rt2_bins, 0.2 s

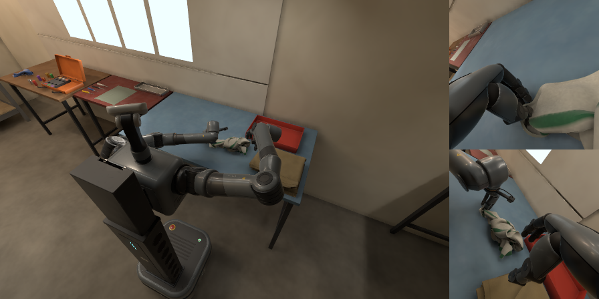R 516 -323 193, 13 12 -98, 72 67 18, 72, tips 17 3 123, 28 91 124, 6 91 124, -17 91 121. L 594 -12 20, -3 -4 -100, -64 -77 5, 8, tips 16 -30 124, 24 -55 125, 6 -55 125, -13 -53 121. Base. Camera -324 -508 965, 66 28 -70, 40 -92 1

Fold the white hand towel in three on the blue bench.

0 128 128 128 128 128 128 63 128 128 128 128 128 128 128 128 128 128 128 128 127 127 128 128 128 128 255 128 125 128 128 132 127 128 131 128 128 130 128 128 128 128
